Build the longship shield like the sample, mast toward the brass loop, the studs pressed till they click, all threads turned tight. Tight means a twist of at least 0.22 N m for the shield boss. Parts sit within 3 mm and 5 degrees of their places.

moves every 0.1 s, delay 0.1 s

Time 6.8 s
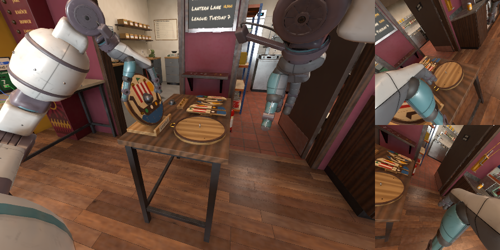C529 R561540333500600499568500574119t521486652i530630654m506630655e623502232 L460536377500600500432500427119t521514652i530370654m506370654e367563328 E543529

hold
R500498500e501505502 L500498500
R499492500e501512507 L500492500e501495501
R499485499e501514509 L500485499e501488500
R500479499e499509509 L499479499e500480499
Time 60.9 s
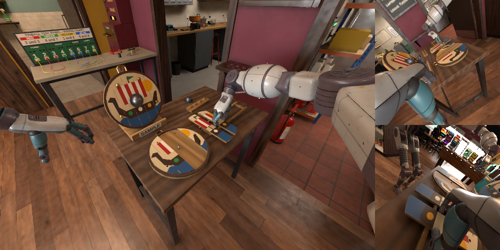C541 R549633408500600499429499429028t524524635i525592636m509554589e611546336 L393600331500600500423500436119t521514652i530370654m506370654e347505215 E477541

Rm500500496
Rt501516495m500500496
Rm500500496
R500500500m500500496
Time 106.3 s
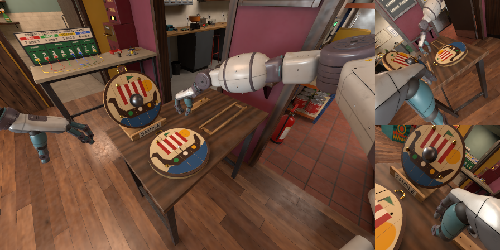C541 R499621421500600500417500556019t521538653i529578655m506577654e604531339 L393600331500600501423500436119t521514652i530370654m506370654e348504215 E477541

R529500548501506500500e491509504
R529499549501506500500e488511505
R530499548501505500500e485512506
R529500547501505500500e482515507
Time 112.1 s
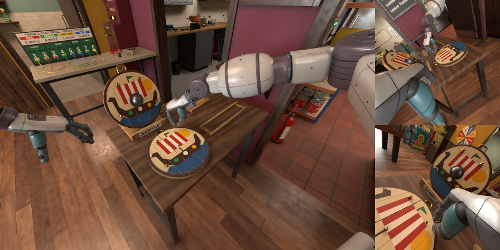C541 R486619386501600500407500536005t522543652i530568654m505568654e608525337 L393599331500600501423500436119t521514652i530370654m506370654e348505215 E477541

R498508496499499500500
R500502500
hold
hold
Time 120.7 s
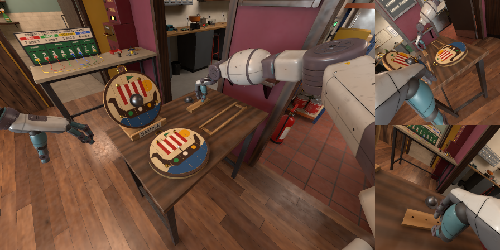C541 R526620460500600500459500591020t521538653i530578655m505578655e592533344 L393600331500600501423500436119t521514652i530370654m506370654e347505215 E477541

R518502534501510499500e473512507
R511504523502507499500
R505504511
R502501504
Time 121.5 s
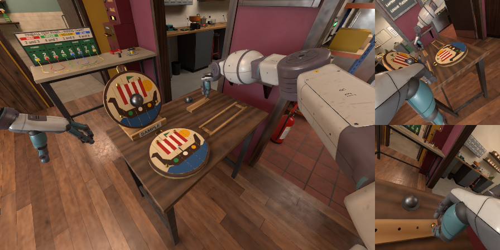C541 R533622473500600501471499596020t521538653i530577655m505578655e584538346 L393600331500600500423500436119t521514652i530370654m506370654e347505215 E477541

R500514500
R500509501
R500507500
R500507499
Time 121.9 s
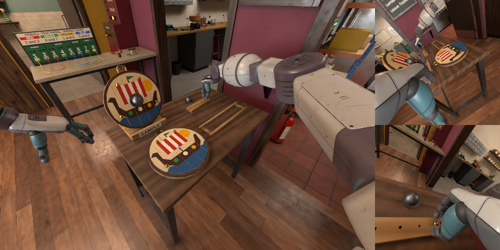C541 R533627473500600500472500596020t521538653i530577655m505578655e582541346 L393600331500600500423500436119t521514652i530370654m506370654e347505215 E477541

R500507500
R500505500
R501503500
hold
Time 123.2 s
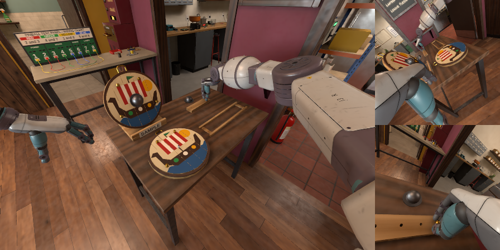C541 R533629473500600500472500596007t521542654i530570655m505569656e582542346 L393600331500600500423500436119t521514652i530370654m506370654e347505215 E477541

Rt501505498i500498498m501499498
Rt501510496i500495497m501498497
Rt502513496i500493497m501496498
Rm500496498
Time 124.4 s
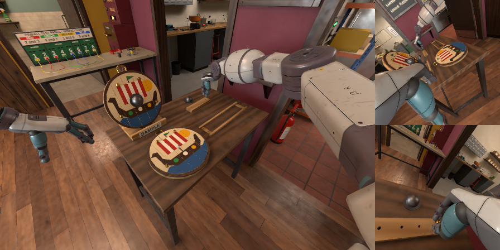C541 R533619468501600501468500595006t521543653i530569654m506570654e590534344 L393600331500600500423500436119t521514652i530370654m506370654e348505215 E477541

R493498446499487501500t501509497i499495498
R492500444499486501500t501510497i499494498m500495498
R492501444499485501500t501511497e543492480
R491500444499485500500i500493498e538494481
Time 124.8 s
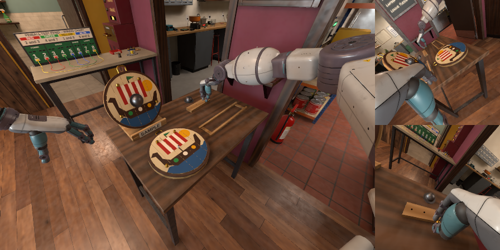C541 R529619446500600501450499587005t521544653i530569654m505569655e608528337 L393600331500600500423500436119t521514652i530370654m506370654e347505215 E477541

R491501444499486500500t501510497e534496482
R491501444498486500500e531498482
R491500444498486501500e529499482
R491500444499485501500e528500482
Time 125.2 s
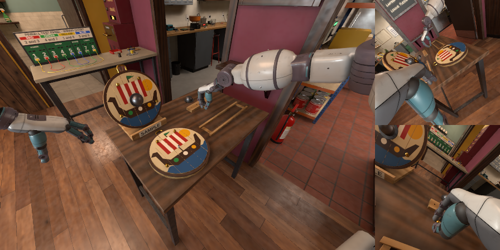C541 R526618423500600501434500575004t522544653i530568654m505569655e622526329 L393599331500600501423501436119t521514652i530370654m506370654e347505215 E477541

R492501444499485500500e525501483
R492502444498486500500e523503484
R491500445498486500500e522504484
R491501444499486500500e519504486
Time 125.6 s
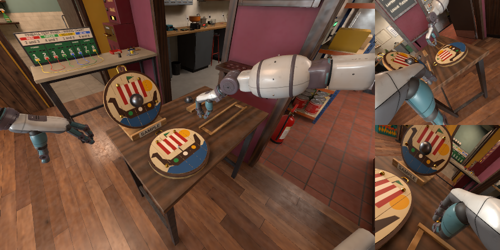C541 R523619400500600501420500561004t522544653i530568654m505569655e632527322 L393600331500600500423500436119t521514652i530370654m506370654e347505215 E477541

R491501444499485500500e519504486
R491500445499485500500m501494497e517503487
R492502446498486500500e513504489
R493503451499488500500e512504490
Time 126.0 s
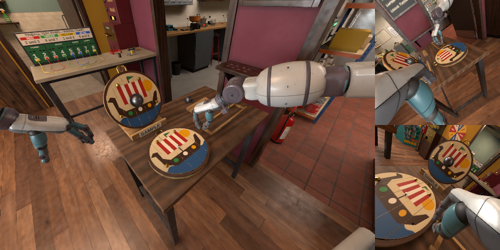C541 R519619377500600501410500543004t522544653i530568654m506569655e638528317 L393600331500600500423500436119t521514652i530370654m506370654e347505215 E477541

R495509464499491500500e506504495
R497513479499494500500e502507498
R498510492e499506501
Re499504501
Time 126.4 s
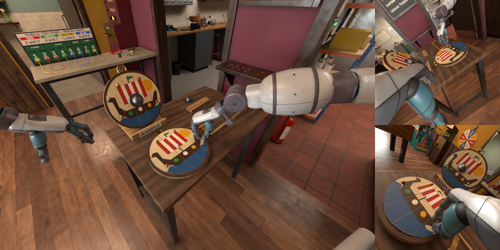C541 R518622367500600501406500535004t522544653i530568654m506569655e640529315 L393599331500600501423500436119t521514652i530370654m506370654e347505215 E477541

hold
hold
R499503499501500499500
R498505498503500498500
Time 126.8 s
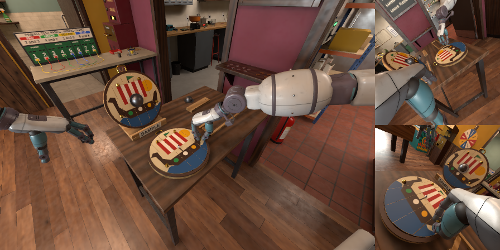C541 R518623367501600501406500535004t522544653i530568654m506569655e640530315 L393600331500600500423500436119t521514652i530370654m506370654e347505215 E477541

R498507498
R499506500t500509498
R500506500
R500506500
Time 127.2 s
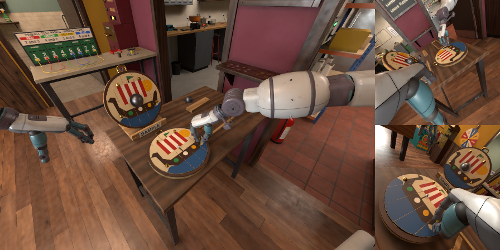C541 R517625366502600503406501535004t522544653i530568654m506569655e639531316 L393600331500600500423500436119t521514652i530370654m506370654e348505215 E477541

R500505500
R500505500
hold
hold
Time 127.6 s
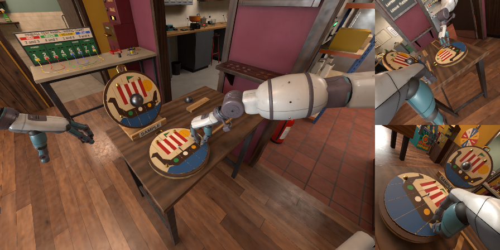C541 R517627367502600503406501535004t522544653i530568654m506569655e639531317 L393600331500600500423500436119t521514652i530370654m506370654e347505215 E477541

Rt500507498i499496499m500496498
Rt500502499i500499499m500498499
Rt500499500i500501500m500501500
hold
Rt500499500i500501500m500501500
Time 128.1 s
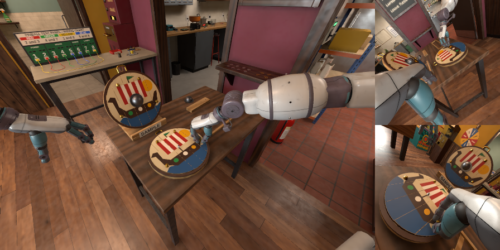C541 R517627366502600503406501535006t522543653i530569654m505570655e639531317 L393600331500600500423500436119t521514652i530370654m506370654e347505215 E477541

Rt500499500i500501500m500501500
Rt500496500i500504500m500503500
Rt500495500i500505500m500504499
Rt500495500i500505500m501504499
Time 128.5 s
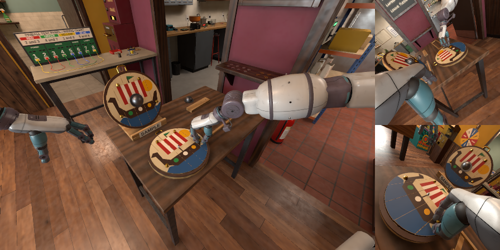C541 R517627366502600503406501535010t521541653i530570654m505573655e639531317 L393600331500600500423500436119t521514652i530370654m506370654e347505215 E477541

Rt500495500i500504500m500502499
R500500500m500500501
R500499500t500499501i499504501m500500501
R500497500t500503500i499501501m501500500
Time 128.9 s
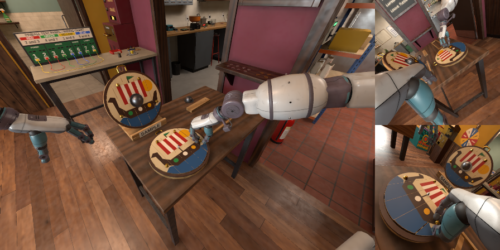C541 R517627366502600503406501535018t521537653i530574654m505575655e639531316 L393600331500600500423500436119t521514652i530370654m506370654e347505215 E477541

R500494500t501508499i499497500m500499499
R500491500t501513497i500492498m500497498
R500488501498500501500t500501500i500501500m500501500
R500487502497500502500t499497501
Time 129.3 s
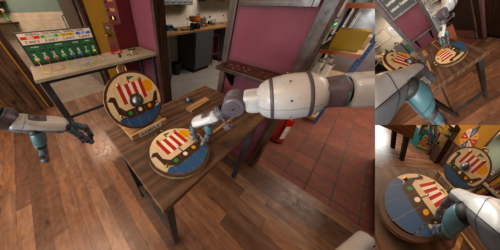C541 R517624366502600502406501535006t522546652i529571653m506574654e640531316 L393600331500600500423500436119t521514652i530370654m506370654e347505215 E477541

R500491502497500502500i500505501
R500496501
hold
hold
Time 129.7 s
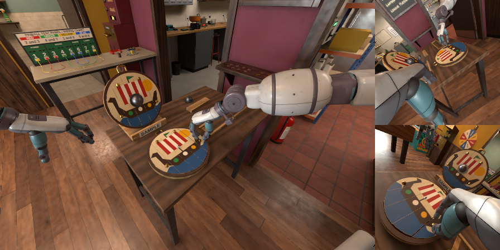C541 R517621367500600499406500535015t521541653i530576654m506576654e640531315 L393600331500600500423500436119t521514652i530370654m506370654e347505215 E477541

Rt500503500i500497500m500497500
Rt500505500i500496500m500496500
Ri500496500m500496500
Rt500504500i500496500m500495500
Rt500504500i500496500m500496500
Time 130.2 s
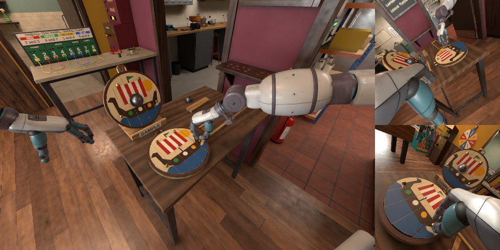C541 R517621367500600499406500535006t521546653i529572654m506571654e640531315 L393600331500600500423500436119t521514652i530370654m506370654e347505215 E477541

Rt500504500i500496500m500495500
Rt500504500i500495500m500495500
Rt500504500i500495500
R500503500t500505498i500496499m500499499
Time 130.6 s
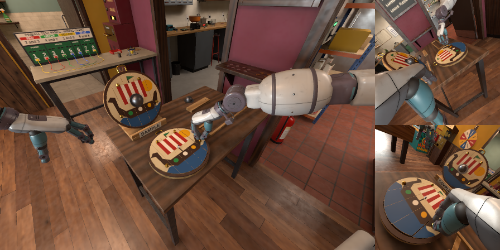C541 R517621367500600499406500535000t521550653i529567655m506565654e640531315 L393600331500600500423500436119t521514652i530370654m506370654e347505215 E477541

R500508500t502522492i500486494m500493497
R501511500501500499500t504530487i499480491m500490495
R501511499t503521492i499485494m500493497e498500502
R501511499t502512495i500491496m500498499e498500502
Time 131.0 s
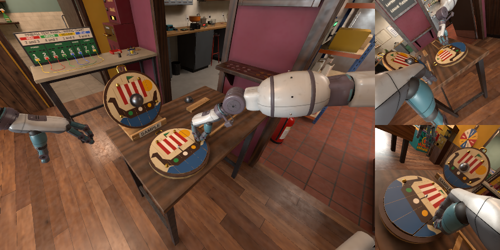C541 R518625367500600500406500535000t519554652i527566654m505562653e640531316 L393600331500600500423500436119t521514652i530370654m506370654e347505215 E477541

R502511499t503506498i503493498m501500500e499502501
R502513499t502505499i501495499m501501501e498503502
R502516499t502505499i500494498
R501519499499500500500t502506498i499493497m500499499
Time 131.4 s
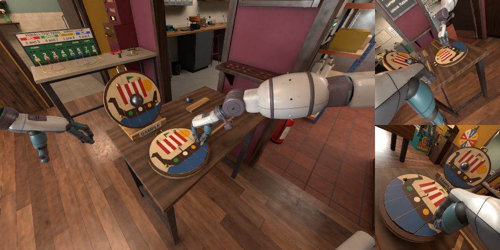C541 R518626367500600501406500535000t520554652i530567655m506563653e639531317 L393599331500600501423501436119t521514652i530370654m506370654e347505215 E477541

R501522499t502507498i499492497
R502520499t502508498m500498500
R502513500t503509498i500491497m500498500
R501506500t503509497i500490496
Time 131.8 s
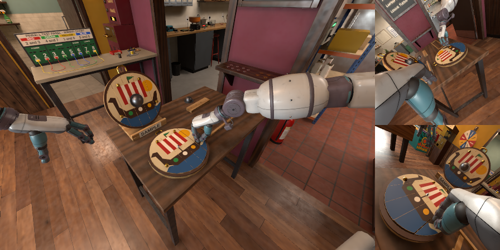C541 R518626368499600502406499535000t520555652i530567655m506564654e639532317 L393599331500600501423501436119t521514652i530370654m506370654e347505216 E477541

R501499500t503510497i500489496m500497499
R501493500t503511496i499489496m501496498
R500487499t503513495i499488495
R500486499t502512496i499489496
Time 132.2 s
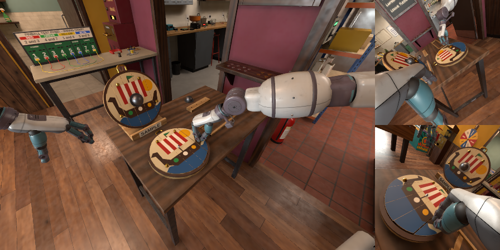C541 R518624366500600500406500535000t521554652i530566655m506563654e641531315 L393599331500600500423500436119t521514652i530370654m506370654e348505214 E477541

Rt502514494i499488495m500496498
Rt503515494i499488495
hold
Rt503518493i499486494m500495498
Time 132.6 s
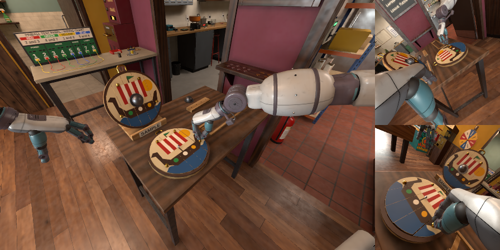C541 R518621366500600500406500535000t521554652i530565655m506562653e641531314 L393599331500600500423500436119t521514652i530370654m506370654e348505215 E477541

Rt503519493i499485494
R500499502500501500500t503515494i499488495m501497498e499496501
R498499513500504500500t502502497i499499498m500506500e493495506
R496499527500508500500t500479501i501519501m499523502e488494511
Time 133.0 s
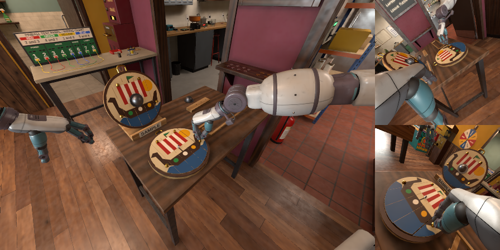C541 R518621369500600500407500537000t521554652i531566654m506563653e640530316 L393599331500600501423500436119t521514652i530370654m506370654e347505215 E477541

R494501541500513500500t500464501i501527501m499534501e483495515
R493500550500516500500t500464502i500529501m500528501e478496518
R492500554500517500500i499519500m501517500e474496521
R493500555501518500500t500491500e474496520
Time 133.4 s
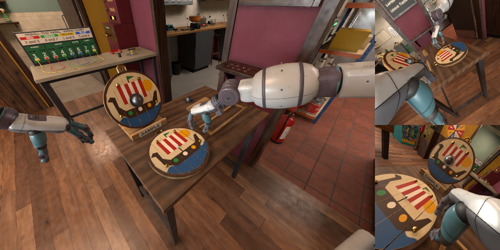C541 R515621387500600499417501555056t521519653i531596655m505596655e632528323 L393599331500600501423500436119t521514652i530370654m506370654e348505215 E477541

R493499555501518500500t500498500e472496520
R492498556501518500500e469498521
R492498556501518500500t501501500i499500499e467497521
R493501555501518500500
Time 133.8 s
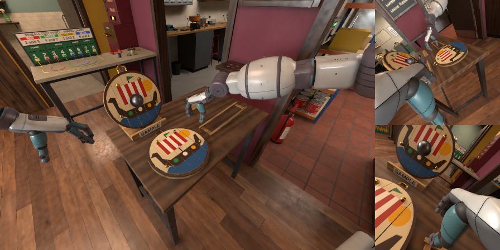C541 R512621410500600498433501574061t521517653i530599655m506598655e619527331 L393600331500600500423500436119t521514652i530370654m506370654e347505215 E477541

R493499556502518500500
R492499556502518499500e462501519
R492499556502518499500e458500519
R492499556502518499500e455504519
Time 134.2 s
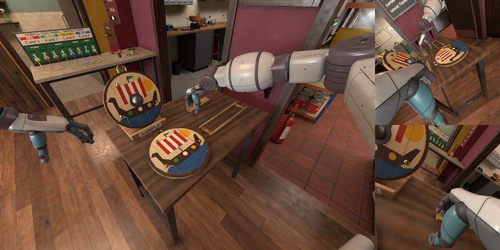C541 R509621430500600499451501587061t521517653i530598654m506598655e608527337 L393599331500600500423500436119t521514652i530370654m506370654e347505215 E477541

R492499556501519500500e453506517
R492500555501518500500e449510517
R492500555502518499500e445512515
R493501554502518499500e441517513
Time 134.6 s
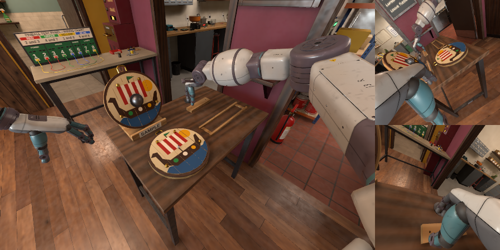C541 R506621455500600499478501598061t521517653i530598654m506598655e583531346 L393600331500600500423500436119t521514652i530370654m506370654e347505215 E477541

R493500550502516499500e439519510
R494501545502515499500e437522506
R495505535502512499500e442524503
R497511523501508499500e454523499
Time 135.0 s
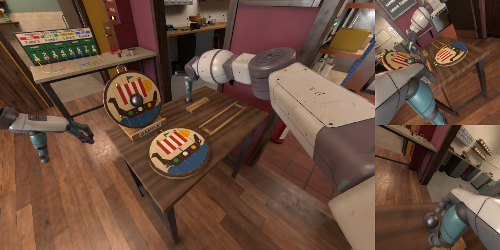C541 R503621474500600499499501600061t521517653i530598654m506598655e558541349 L393600331500600500423500436119t521514652i530370654m506370654e348505215 E477541

R499513512e472517498
Re489509498
hold
R500500500501501500500
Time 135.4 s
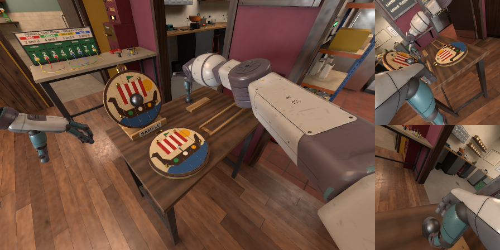C541 R503624477500600500502500600061t521517653i530599654m506599655e550545348 L393599331500600501423500436119t521514652i530370654m506370654e348505215 E477541

hold
hold
hold
R501506501
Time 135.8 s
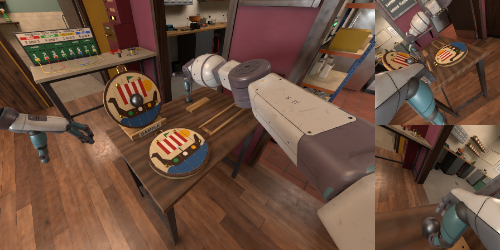C541 R502625477500600500503500600061t521517653i530598654m506598655e550545348 L393600331500600500423500436119t521514652i530370654m506370654e348505215 E477541

R501511501
R500514501
R499512501
R500512500
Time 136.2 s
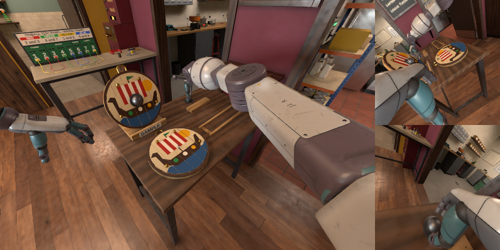C541 R503629477500600500503500600061t521517653i530598654m506598655e547549348 L393600331500600500423500436119t521514652i530370654m506370654e347505215 E477541

R500510500
R501509500
R500506500
hold
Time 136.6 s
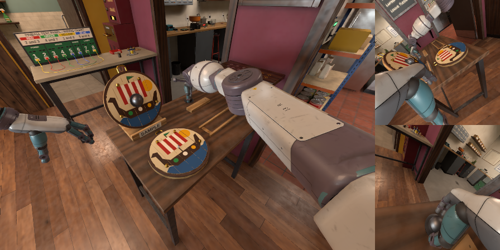C541 R503633477500600500503500600061t521517653i530598654m506598655e546552348 L393600331500600500423500436119t521514652i530370654m506370654e347505215 E477541

hold
R500500500
hold
Rt500502500i500498500m500498499
Rt500505500i500495500m500494499
Rm500495500
Rt500505500i500495500m500495500
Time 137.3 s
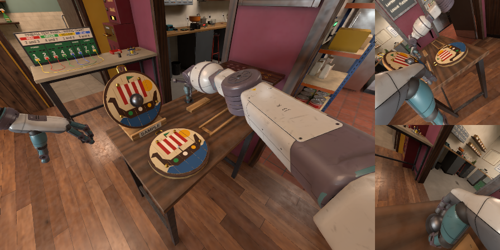C541 R503633477500600500503500600055t522520653i529596654m506595654e546552348 L393600331500600500423500436119t521514652i530370654m506370654e347505215 E477541

Rt500504500i500496500m500502500
Rt500499500i500496500m500502500
Ri500496500
Ri500496500
